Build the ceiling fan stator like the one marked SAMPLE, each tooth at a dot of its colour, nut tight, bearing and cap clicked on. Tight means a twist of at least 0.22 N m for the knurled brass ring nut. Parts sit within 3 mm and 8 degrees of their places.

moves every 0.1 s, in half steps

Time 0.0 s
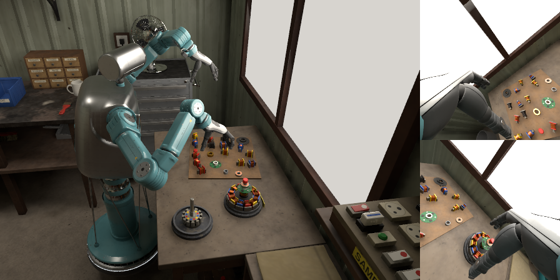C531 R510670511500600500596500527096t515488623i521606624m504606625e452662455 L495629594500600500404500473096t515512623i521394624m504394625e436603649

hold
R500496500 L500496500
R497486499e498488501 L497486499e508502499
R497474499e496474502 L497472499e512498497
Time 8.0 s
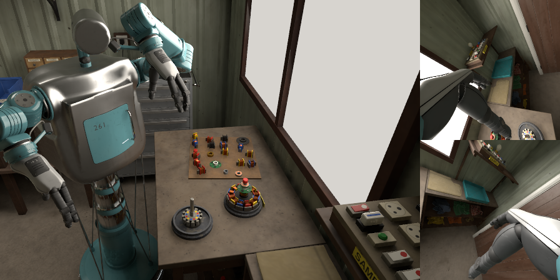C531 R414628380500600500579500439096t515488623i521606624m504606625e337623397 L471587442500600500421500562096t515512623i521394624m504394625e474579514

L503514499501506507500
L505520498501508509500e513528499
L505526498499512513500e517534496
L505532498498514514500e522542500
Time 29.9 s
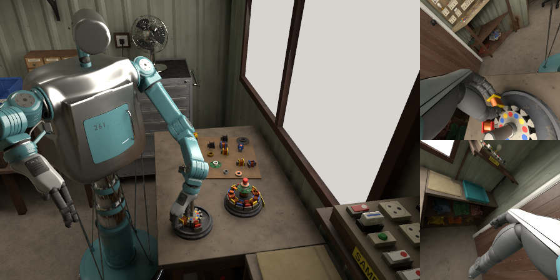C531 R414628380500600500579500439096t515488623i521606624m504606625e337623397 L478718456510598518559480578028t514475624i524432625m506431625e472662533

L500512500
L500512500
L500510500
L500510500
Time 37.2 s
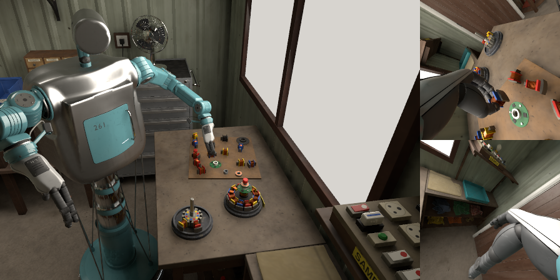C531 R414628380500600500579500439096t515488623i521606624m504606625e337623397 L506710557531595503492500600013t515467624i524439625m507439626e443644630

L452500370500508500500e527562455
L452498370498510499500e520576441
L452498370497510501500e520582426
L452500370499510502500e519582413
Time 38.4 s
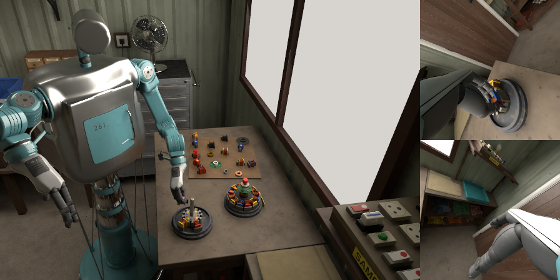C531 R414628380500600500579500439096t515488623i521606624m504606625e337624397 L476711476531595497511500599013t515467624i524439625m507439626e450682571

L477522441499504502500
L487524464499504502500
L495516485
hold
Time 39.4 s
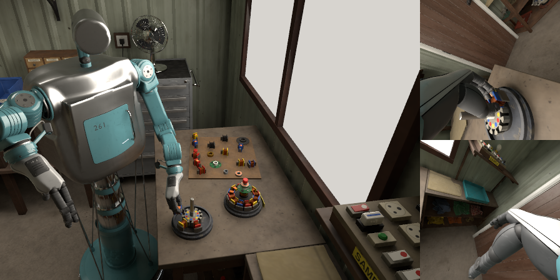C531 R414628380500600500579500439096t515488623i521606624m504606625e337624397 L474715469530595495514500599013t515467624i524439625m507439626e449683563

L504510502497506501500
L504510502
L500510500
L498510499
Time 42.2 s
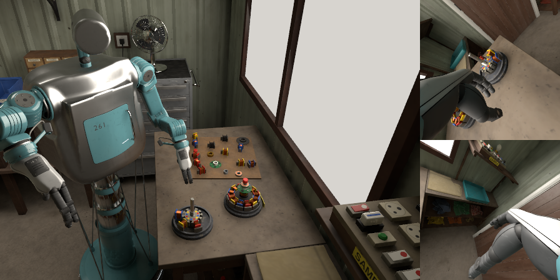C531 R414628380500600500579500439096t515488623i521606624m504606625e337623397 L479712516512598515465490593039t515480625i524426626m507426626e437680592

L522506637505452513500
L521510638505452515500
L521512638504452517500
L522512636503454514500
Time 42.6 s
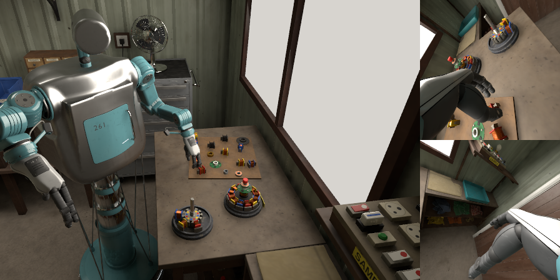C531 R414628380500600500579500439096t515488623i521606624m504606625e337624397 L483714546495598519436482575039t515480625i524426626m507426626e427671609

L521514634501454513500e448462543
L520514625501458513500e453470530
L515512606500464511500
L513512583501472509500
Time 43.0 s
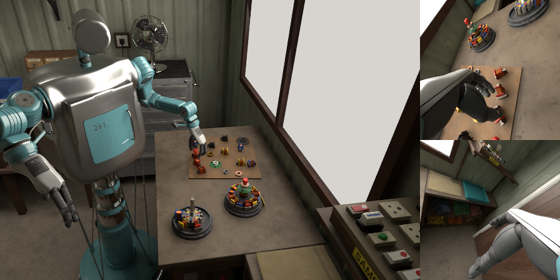C531 R414628380500600500579500439096t515488623i521606624m504606625e337624397 L486717571481597514419476554039t515480625i524426626m507426626e417664617

L510510556500480506500
L505506535501488503500
hold
L500500504
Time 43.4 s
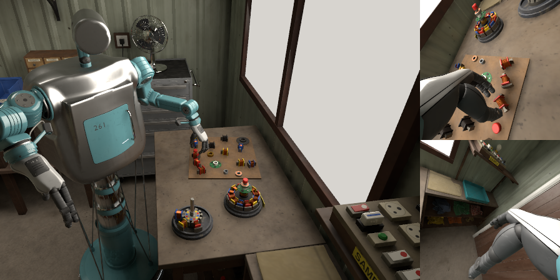C531 R414628380500600500579500439096t515488623i521606624m504606625e337624397 L487718577478597513416474548039t515480625i524426626m507426626e415662618

L500500500500500500500
hold
L500504500
L500520500
L501536498
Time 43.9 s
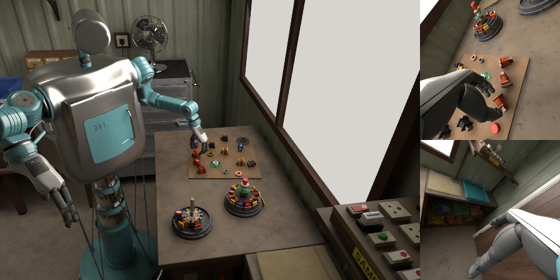C531 R414628380500600500579500439096t515488623i521606624m504606625e337624397 L487720577477597513416474548039t515480625i524426626m507426626e415663618

L501538498
L500532500
L500518500
hold
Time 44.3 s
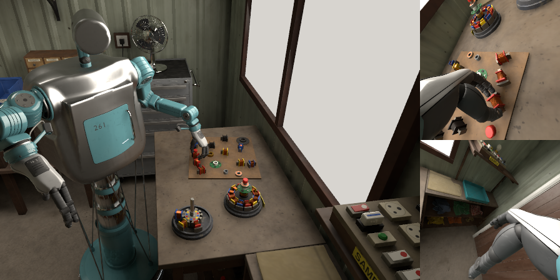C531 R414628380500600500579500439096t515488623i521606624m504606625e337624397 L487726577478597513416474548039t515480625i524426626m507426626e415664616

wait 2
L500502500t500493500i500506500m500507500
Li500512500m500512500
Lt500493500i500509500m500511500
Lt500495499i500501499m500502499
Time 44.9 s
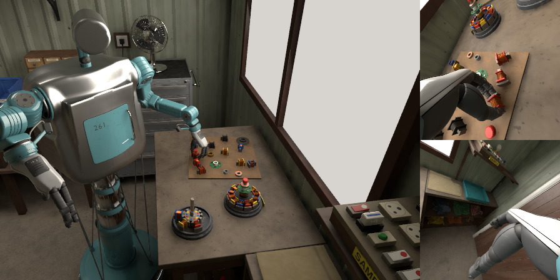C531 R414628380500600500579500439096t515488623i521606624m504606625e337624397 L487726577478597513416474548031t515479625i524433626m507433627e415664616

Lt501486497i499501499m500502498
L500498500t502480495i499504498m499504497
L500484500t502480495i499507498m499507497
L501464498i499510498m499510496
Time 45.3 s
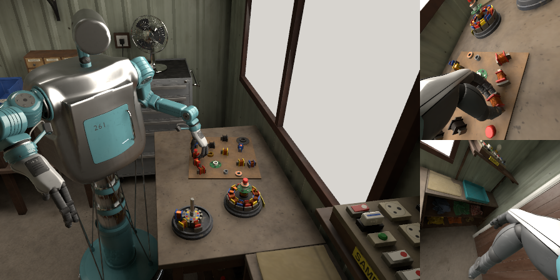C531 R414628380500600500579500439096t515488623i521606624m504606625e337624397 L487725577478597513416474548030t515476625i524431626m506431626e415664616

L502442486500496500500
L504428469500492500500i499509498
L510442439500484500500
L514470408500476500500
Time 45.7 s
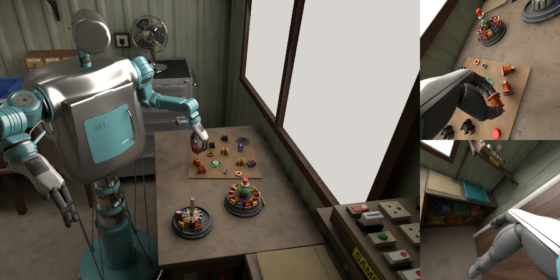C531 R414628380500600500579500439096t515488623i521606624m504606625e337623397 L488712570477597511413474542030t514476625i524432626m506431625e419666615

L516488383500470500500
L517496369500468500500
L519498363498466499500e553564377
L519500363498466499500
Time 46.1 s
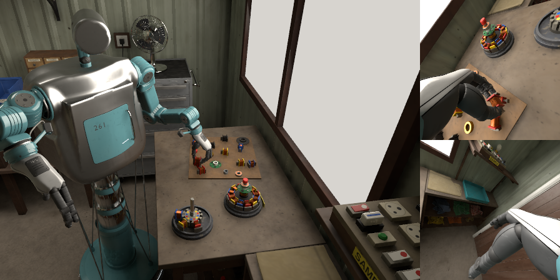C531 R414628380500600500579500439096t515488623i521606624m504606625e337623397 L492711543475597506406474521030t514476625i524432626m506431625e431679594

L518500361498466499500e551534370
L518498361501466498500e562516385
L518498362501466498500e576498399
L518498362499466497500e584484405
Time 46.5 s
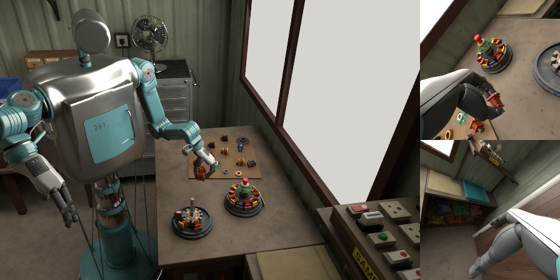C531 R414628380500600500579500439096t515488623i521606624m504606625e337623397 L495711513475597500403475496030t514476625i524432626m506431625e444683569

L519500363498464499500e581472402
L518500367498464499500e557468387
L515504379498468499500e526468383
L513512395498474499500t504480495m500508498
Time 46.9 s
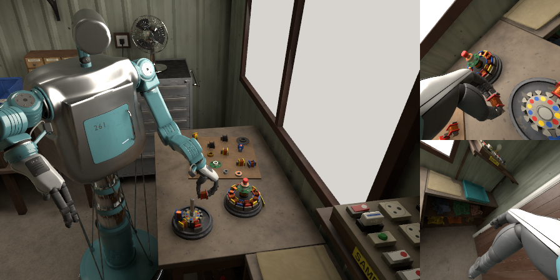C531 R414628380500600500579500439096t515488623i521606624m504606625e337624397 L499712485476597494407476472030t514476625i524432626m506431625e457677545

L510518424498482499500
L506520455498488499500e505480461
L503516482e505490487
L502506494e503498499
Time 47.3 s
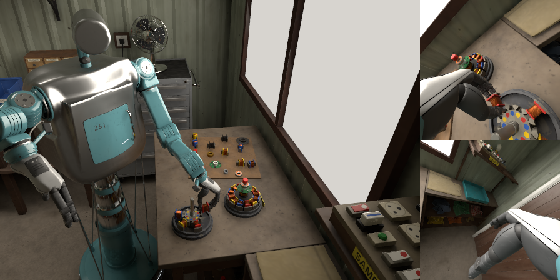C531 R414628380500600500579500439096t515488623i521606624m504606625e337623397 L501715473478597491410476463030t515476625i524432626m506431626e458672534

hold
hold
hold
L499504502496498500500
L499506502493498501500
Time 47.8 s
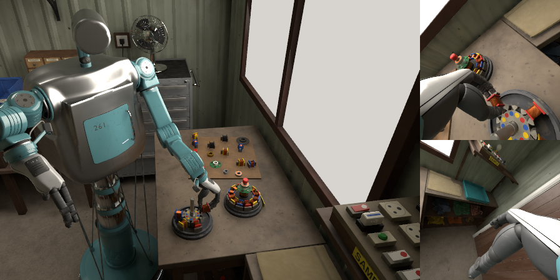C531 R414628380500600500579500439096t515488623i521606624m504606625e337624397 L501716473478597490410475463030t515476625i524432626m506431626e458673535

L501510503
L501510503
L499512502
L500512500
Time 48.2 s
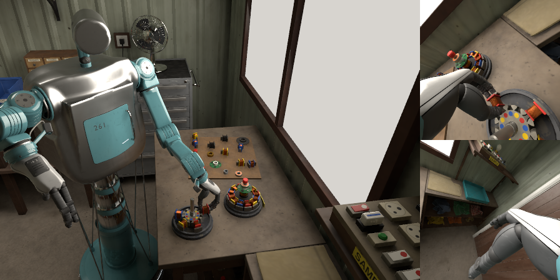C531 R414628380500600500579500439096t515488623i521606624m504606625e337624397 L501718474477597488411474463030t515476625i524432626m506431626e457674536

L500512500
L498510499
L498510499
L500512500
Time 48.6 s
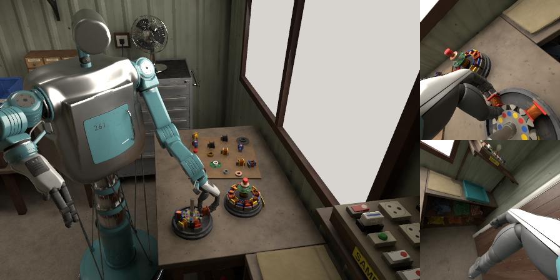C531 R414628380500600500579500439096t515488623i521606624m504606625e337624397 L500720473477597488411474463030t515476625i524432626m506431626e457674536

L500512500
hold
L500502500
hold
hold
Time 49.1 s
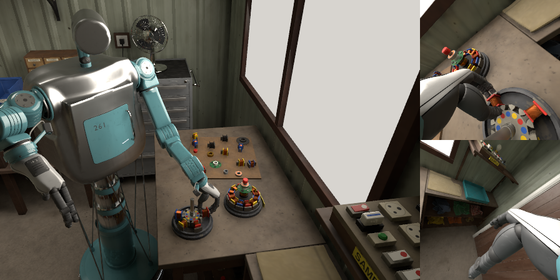C531 R414628380500600500579500439096t515488623i521606624m504606625e337624397 L501722473477597488411474463030t515476625i524432626m506431626e456674536

L500498500t502483496i498508498m500507498
L500496500t501493499i499503499m500503499
L501484503t500501500i500499500m500499500
L503470508500504500500t500501500
L510460528503514499500t500502500i500498500m500498500
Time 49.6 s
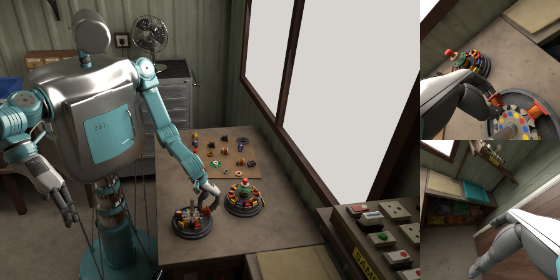C531 R414628380500600500579500439096t515488623i521606624m504606625e337624397 L501719474477597488410474464032t515477625i524431626m507430626e457674537

L521462550505526498500t500503500i500497500m500497500
L533476576508540497500t500504500i500495500m500496500e541504584
L544490598511552494500i500497500e548500610
L551500614514560493500t500501499m500498499e543494628
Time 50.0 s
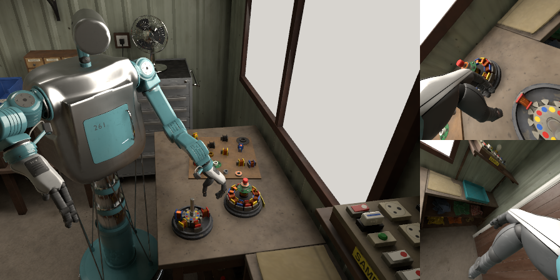C531 R414628380500600500579500439096t515488623i521606624m504606625e337623397 L508713490479598500403479489040t515481625i524426626m507427626e464675553

L557500619512566492500
L564500619511566489500
L566500618510566487500
L569502617508566486500
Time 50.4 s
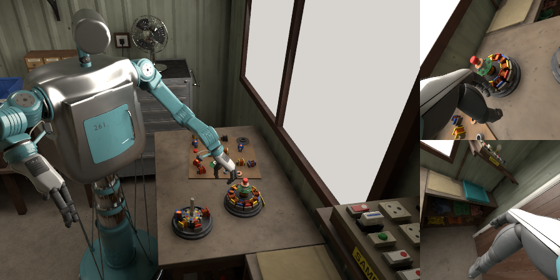C531 R414628380500600500579500439096t515488623i521606624m504606625e337623397 L521713516491598516407486535040t515481624i524426626m507426625e471669582

L571504616508566486500
L577508614506566485500t500499500
L579510608502564486500
L573508595499556487500
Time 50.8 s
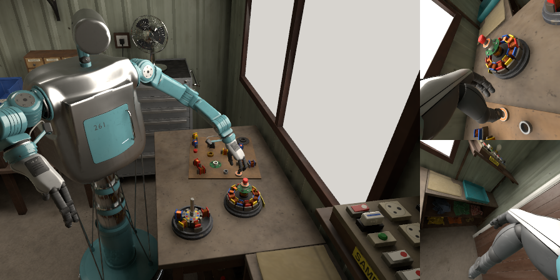C531 R414628380500600500579500439096t515488623i521606624m504606625e337623397 L537715540510597520433492574039t515480624i524426626m507426625e474653605

L568506582499550487500
L562506575498546488500
L559506567497540490500
L556506560497536490500
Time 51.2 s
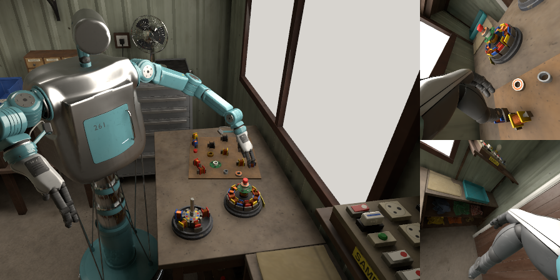C531 R414628380500600500579500439096t515488623i521606624m504606625e337623397 L552716557524596513461497592039t515480624i524426626m507426625e478643610

L541506543497528492500
L526504526498520495500
L513502512
L505502504501504498500
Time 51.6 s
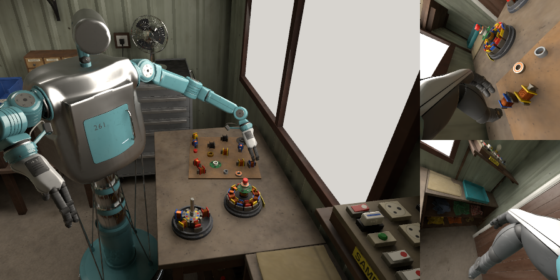C531 R414628380500600500579500439096t515488623i521606624m504606625e337623397 L559717563529595507475500597039t515480624i524426626m507426625e479646606

hold
hold
L497518497t500499500i500503499m500502500
L497536497t500496500i500505499m500505500
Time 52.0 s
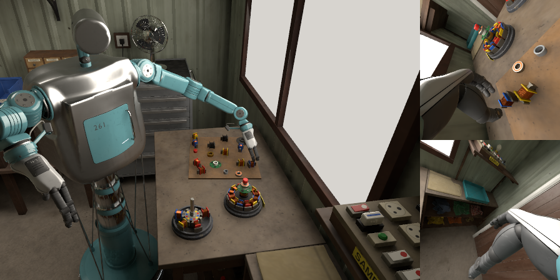C531 R414628380500600500579500439096t515488623i521606624m504606625e337623397 L559719563530595507476500597038t515480624i524427625m507426625e479647606

L498540499i500504500
L498532499t500499500i500500501m499500500
L498518499t500494499i499502500m500502499
Lt500501500i500501500m500501500
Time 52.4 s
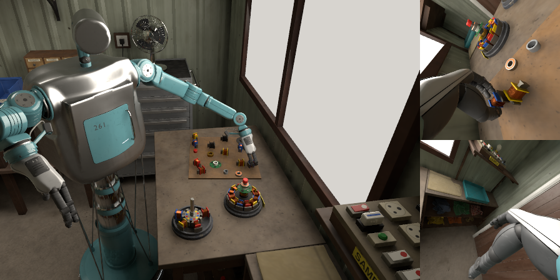C531 R414628380500600500579500439096t515488623i521606624m504606625e337623397 L558725563530595508476500597031t515476624i524430626m506429625e478651602

Lt500495499i500504499m500503499
Lt500501501i501500500m500501501
Lt500497500i500501500m500501500
Lt500498501i500504501m500503501
L500502500t500496500i500504500m500504500
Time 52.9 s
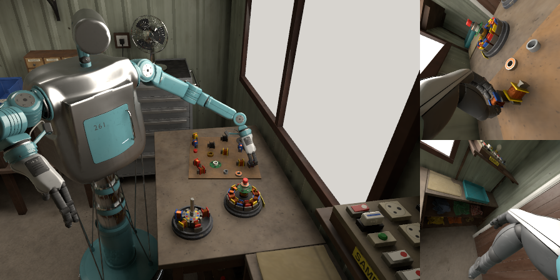C531 R414628380500600500579500439096t515488623i521606624m504606625e337623397 L558725563530595508476500597024t515472624i524434626m506433625e478651602

Lt500496500i500506500m500504500
Lt500496500i500506500m500505500
Lt500496500i500505500m500505500
Lt500501500i500501500m500505500
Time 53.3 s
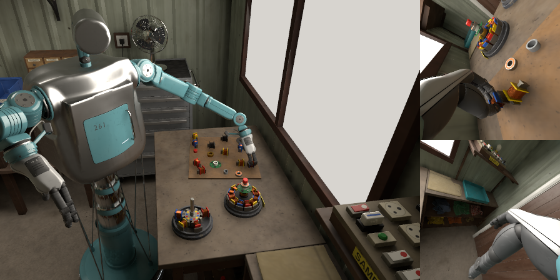C531 R414628380500600500579500439096t515488623i521606624m504606625e337623397 L558726563530595508476500597016t515470625i524439626m506438626e478651602

Lt500496499i499503499m500501499
Lt501488497i499506498m500503498
Lt501481494i498509497m500506497
L500498500m499507497
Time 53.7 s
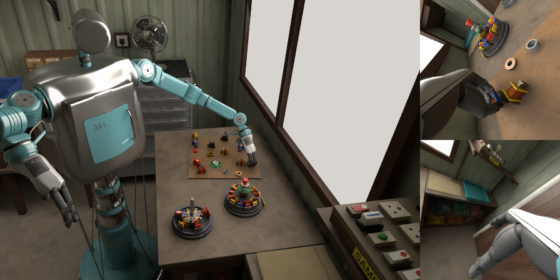C531 R414628380500600500579500439096t515488623i521606624m504606625e337623397 L558726563530595508476500597014t515468624i524440626m507438625e478651602

L500484500t502482494i498510497m499508497
L499466497500502500500
L490448487500510500500
L476442473500520500500
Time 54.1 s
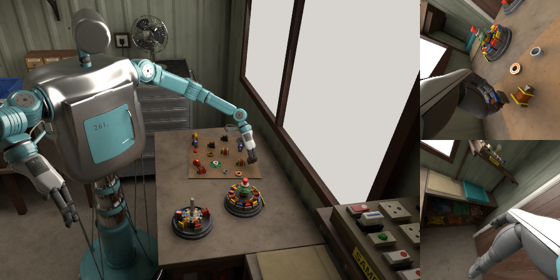C531 R414628380500600500579500439096t515488623i521606624m504606625e337623397 L557718561531595506480500598013t515468624i523440626m506439625e478648606

L456458449500536500500
L435480426499552502500
L421494409499564502500
L414498400500570500500e510514476
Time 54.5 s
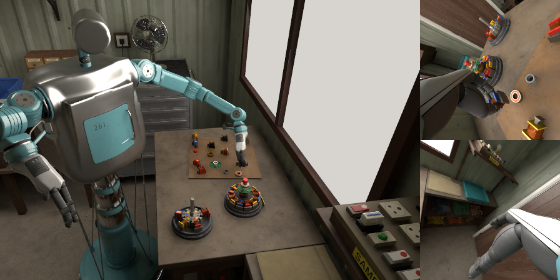C531 R414628380500600500579500439096t515488623i521606624m504606625e337623397 L542714544530595494520500598013t515468624i523440626m506439625e478646607

L411500396500572500500e514520465
L411500396499572502500e518526451
L411500394499574502500e520530437
L413498395499574502500e520528426
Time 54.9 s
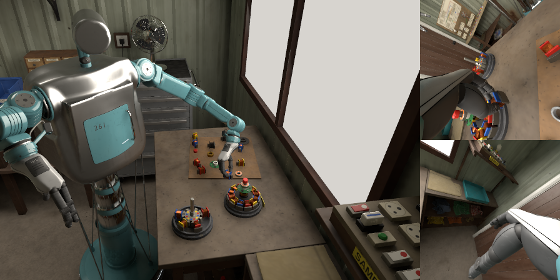C531 R414628380500600500579500439096t515488623i521606624m504606625e337624397 L523713521523595479568500573013t515468624i523440626m506439625e482651597

L413500395500572500500e520526415
L413500395500572500500
L413500395499572502500
L415502396499570502500
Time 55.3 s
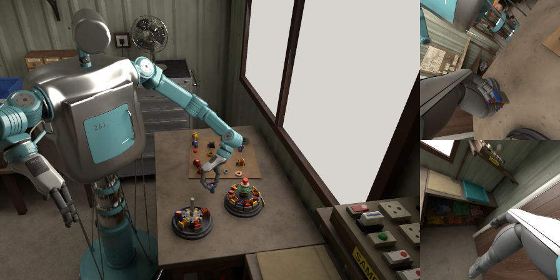C531 R414628380500600500579500439096t515488623i521606624m504606625e337623397 L504714498509595470596500528013t515468624i523440626m506439625e485657577

L419504402500566500500
L428506412500560500500
L449504436500544500500
L468502461500526500500
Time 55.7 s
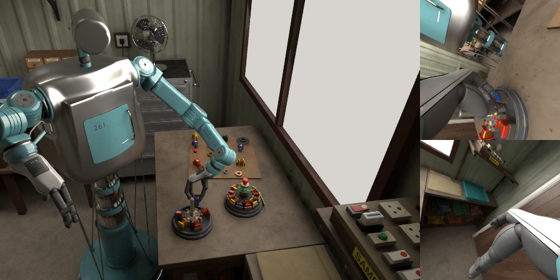C531 R414628380500600500579500439096t515488623i521606624m504606625e337623397 L490715482497595469599500489013t515468624i523440626m506439625e485657553

L485502483500512500500
hold
hold
hold
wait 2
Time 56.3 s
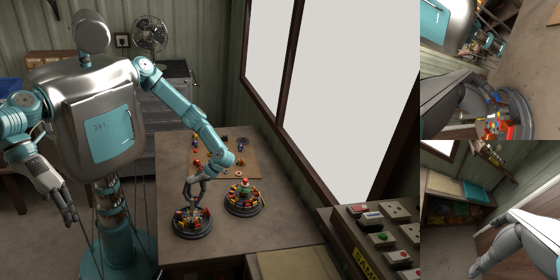C531 R414628380500600500579500439096t515488623i521606624m504606625e337623397 L489715481496595469599500486013t515468624i523440626m506439625e484657550

L500502500504494502500
L498506499507492503500
L498510499506494502500
L500510500
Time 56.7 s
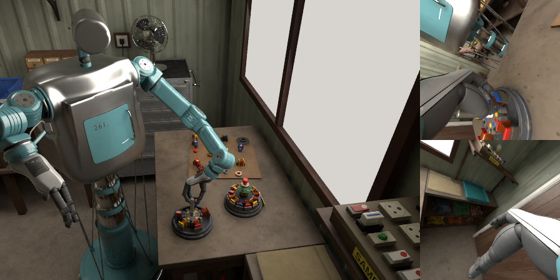C531 R414628380500600500579500439096t515488623i521606624m504606625e337623397 L489717481496596472600502491013t515468624i523440626m506439625e484657549

L500512500
L500512500
L500512500
L500510500
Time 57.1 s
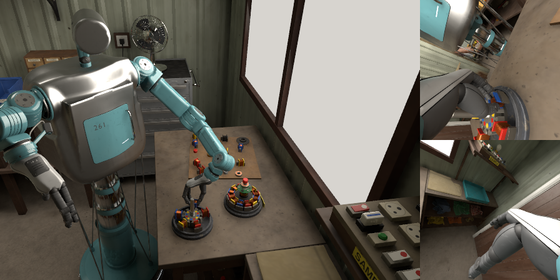C531 R414628380500600500579500439096t515488623i521606624m504606625e337623397 L489719481496596472600502491013t515468624i523440626m506439625e483658548

L500510500
L500512500
L500510500
hold
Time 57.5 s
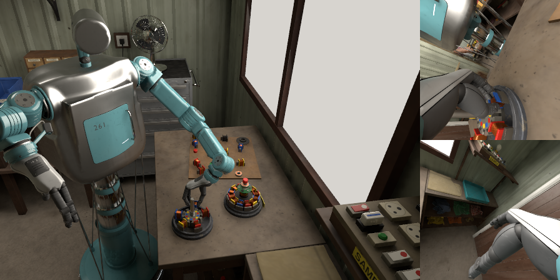C531 R414628380500600500579500439096t515488623i521606624m504606625e337623397 L489721481496596472600502491013t515468624i523440626m506439625e483658547

L500502500
hold
L500500500
Lt501489497i499507498m500505498
Lt500497499i500502499m500501499
L500498500t500501500i500499500m500499500
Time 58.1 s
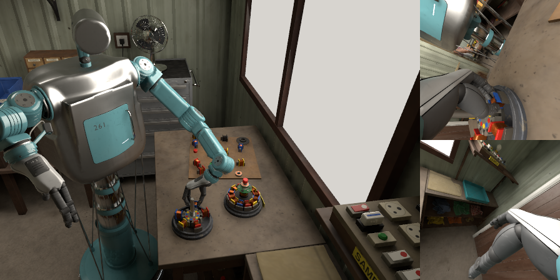C531 R414628380500600500579500439096t515488623i521606624m504606625e337623397 L489721481496596472600502490015t515469624i524440626m506438625e483658547

L500496500t500501500i500498500m500498500
L500492500t500501500i500498500m500498500
L500486504t500502500i500498500m500498500
L501480509t500507500i500492500m500494500
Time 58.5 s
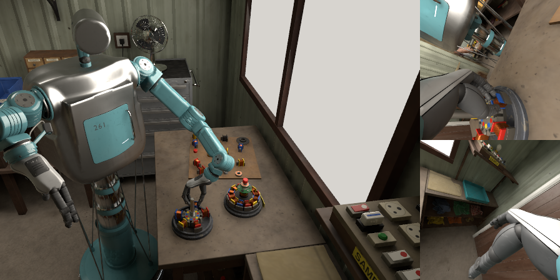C531 R414628380500600500579500439096t515488623i521606624m504606625e337623397 L489719481496596472600502490020t515471624i524437626m506435625e483658548

L501482518503504499500t500510500i500488500m500490500
L500486530503510497500
L500490554505516493500
L498494579506522492500i500499499
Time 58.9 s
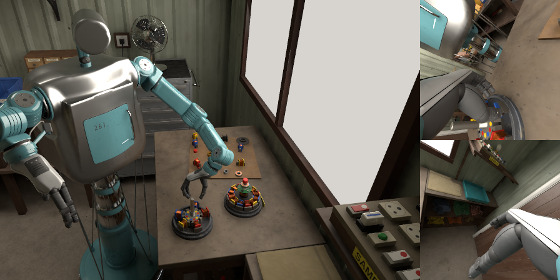C531 R414628380500600500579500439096t515488623i521606624m504606625e337623397 L489716490497597475598498482039t515480624i524426626m506426625e485658555

L498498605507530488500e517490580
L499500623508536486500
L497500633509540484500
L496500637509540482500
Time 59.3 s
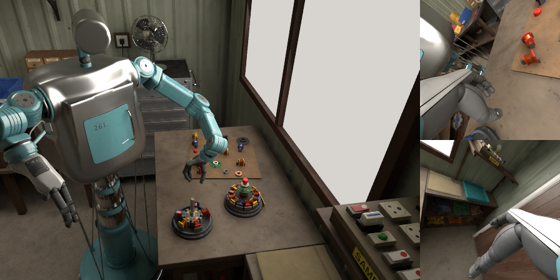C531 R414628380500600500579500439096t515488623i521606624m504606625e337624397 L488716517503598481589489456039t515480624i524426625m506426625e487655575

L497502639508540481500
L497504639505538483500
L497504635502538484500
L496504626502536484500
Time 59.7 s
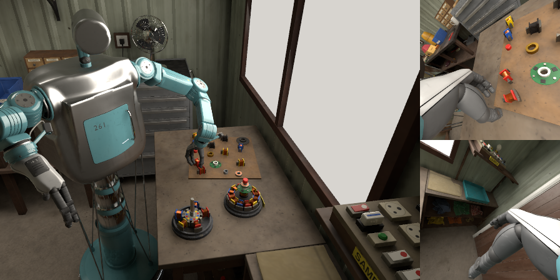C531 R414628380500600500579500439096t515488623i521606624m504606625e337624397 L488717546511598481571479433039t515480624i524426625m506426625e485645598

L498504605502528486500
L499504582500522489500
L500502554500514494500
L498502532500508496500
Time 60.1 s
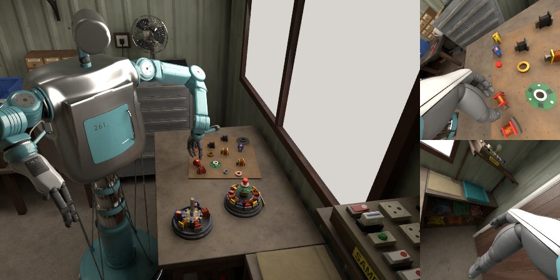C531 R414628380500600500579500439096t515488623i521606624m504606625e337624397 L488717562515597479559474423039t515480624i524426625m506426625e482634611

L498502514
L500500504500502500500
hold
hold
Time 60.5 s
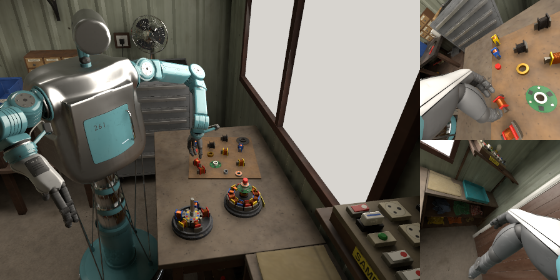C531 R414628380500600500579500439096t515488623i521606624m504606625e337624397 L488717563516597479557474422039t515480624i524426625m506426625e481632613

L501520498
L499538497
L498540499
L500532500
